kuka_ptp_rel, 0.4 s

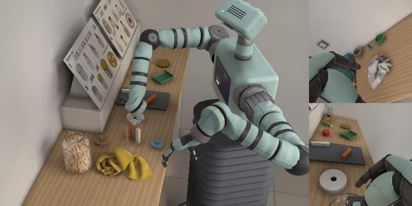R joints 102 20 -120 84 -106 113 5, 427 -142 166, 30 -38 -88, -77 -64 2, 10, tips 13 24 105, 13 55 105, 5 37 62. L joints -19 94 50 117 122 -97 55, 365 441 428, -1 -1 -100, -100 0 1, 81, tips 13 10 103, 18 -89 104, 3 -90 105. Torso joints 374. Base. Camera 630 1343 1383, -15 -77 -61, -98 18 2

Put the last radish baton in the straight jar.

R: PTP_REL {A1 -0.60, A2 -3.29, A3 -1.02, A4 -6.23, A5 0.69, A6 1.56, A7 -4.42}
R: GRIP(9.8)
L: PTP_REL {A1 0.78, A2 1.83, A3 -4.84, A4 -4.07, A5 -1.54, A6 4.60, A7 -4.54}
SET_base({forward -56.9, left -38.1, turn_left 0.32})
